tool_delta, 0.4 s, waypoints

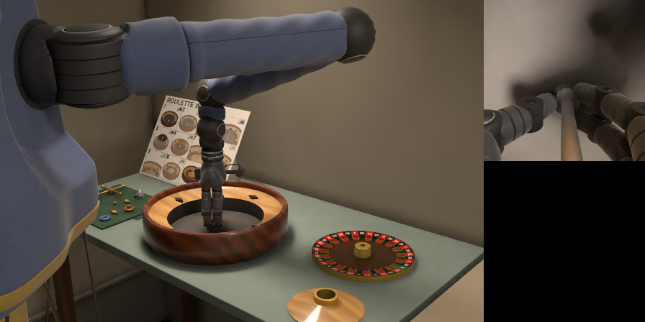R -91 681 1557, 1 100 -2, -11 -2 -99, 14, tips 0 -20 176, 15 18 178, -15 15 177. Base. Camera 716, -1 31 95, 100 3 0

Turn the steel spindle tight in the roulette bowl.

R503501500499499590487t500518493i500486495m500488496 B500500500
